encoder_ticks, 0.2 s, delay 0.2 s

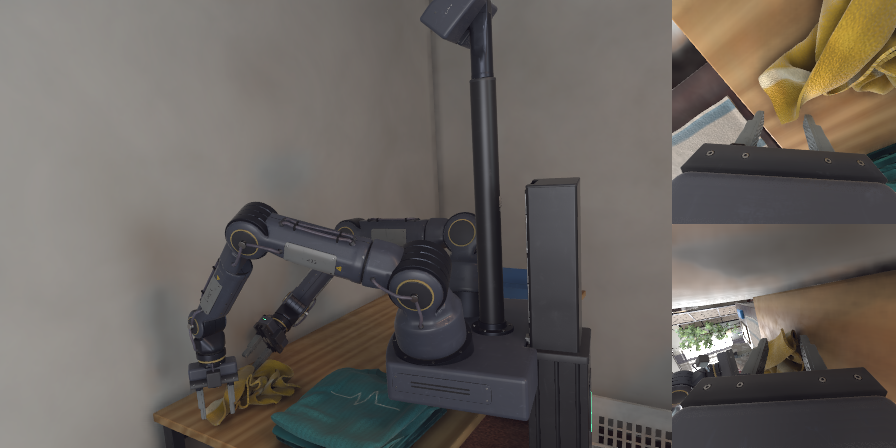R joints 4 89 -16 45 72 59 -38, 670 -39 808, 23 83 -50, -13 -49 -86, 45. L joints 7 69 1 70 -31 43 -32, 581 221 798, 0 0 -100, -75 -67 0, 56. Torso joints 596. Base. Camera -249 1125 1404, 46 -88 -15, -89 -45 -8
2091,3061,1861,2561,2865,2719,1617,45,2129,2827,2058,2843,1693,2543,1687,56,596,0,0,2048

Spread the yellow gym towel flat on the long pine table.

2076,3109,1868,2485,2857,2723,1659,45,2135,2862,2055,2819,1690,2529,1685,56,596,0,0,2048
